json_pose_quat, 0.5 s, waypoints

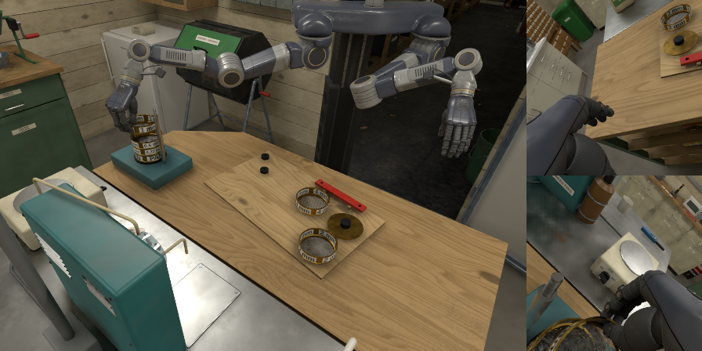R 313 -823 1057, 0 0 -100, 86 -51 0, 0, tips 15 40 124, 25 51 125, 6 51 125, -11 43 56, -22 41 51. L 451 141 1069, 0 0 -100, -94 34 0, 96, tips 15 12 123, 21 -106 124, 4 -106 125, -13 -107 122, -28 -104 102. Base. Camera 1277 -480 1593, -79 7 -61, 7 100 2
{"right": {"position": [0.313, -0.823, 1.057], "rotation": [0.002, 0.867, 0.497, 0.000], "gripper": 0.000, "thumb": [0.015, 0.040, 0.124], "index": [0.025, 0.051, 0.125], "middle": [0.006, 0.051, 0.125], "ring": [-0.011, 0.043, 0.056], "little": [-0.022, 0.041, 0.051]}, "left": {"position": [0.451, 0.141, 1.069], "rotation": [0.001, -0.576, 0.818, -0.001], "gripper": 0.096, "thumb": [0.015, 0.012, 0.123], "index": [0.021, -0.106, 0.124], "middle": [0.004, -0.106, 0.125], "ring": [-0.013, -0.107, 0.122], "little": [-0.028, -0.104, 0.102]}, "base": [0.000, 0.000, 0.000]}

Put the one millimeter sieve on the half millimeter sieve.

{"right": {"position": [0.318, -0.819, 1.057], "rotation": [0.002, 0.867, 0.498, -0.001], "thumb": [0.016, 0.074, 0.106], "index": [0.020, 0.038, 0.118], "middle": [0.004, 0.035, 0.115], "ring": [-0.011, 0.043, 0.055], "little": [-0.021, 0.041, 0.051]}}
